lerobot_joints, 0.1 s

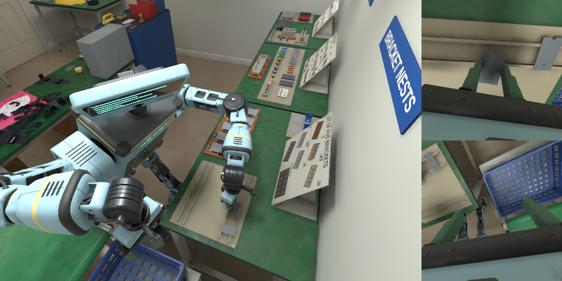R joints 6 134 40 102 130 -88 35, 456 -316 311, 1 0 -100, 1 -100 0, 110. L joints 127 10 -109 81 -80 74 68, 540 20 41, 0 0 -100, 1 -100 0, 36. Torso joints 369. Base. Camera 729 -397 923, -39 56 -73, 84 54 -3
{"right_j1.pos": 5.9, "right_j2.pos": 134.2, "right_j3.pos": 39.6, "right_j4.pos": 102.3, "right_j5.pos": 129.8, "right_j6.pos": -87.9, "right_j7.pos": 35.2, "right_grip.pos": 100, "left_j1.pos": 127.5, "left_j2.pos": 10.4, "left_j3.pos": -109.0, "left_j4.pos": 81.3, "left_j5.pos": -79.6, "left_j6.pos": 74.0, "left_j7.pos": 68.4, "left_grip.pos": 33, "t1.pos": 369.0, "forward.pos": 0.0, "left.pos": 0.0, "turn_left.pos": 0.0}

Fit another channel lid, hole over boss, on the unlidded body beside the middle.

{"right_j1.pos": 5.7, "right_j2.pos": 134.2, "right_j3.pos": 39.5, "right_j4.pos": 102.4, "right_j5.pos": 129.7, "right_j6.pos": -87.7, "right_j7.pos": 35.2, "right_grip.pos": 100, "left_j1.pos": 129.5, "left_j2.pos": 18.7, "left_j3.pos": -109.5, "left_j4.pos": 92.4, "left_j5.pos": -80.8, "left_j6.pos": 73.9, "left_j7.pos": 61.4, "left_grip.pos": 30, "t1.pos": 370.4, "forward.pos": 0.1, "left.pos": 0.0, "turn_left.pos": 0.0}
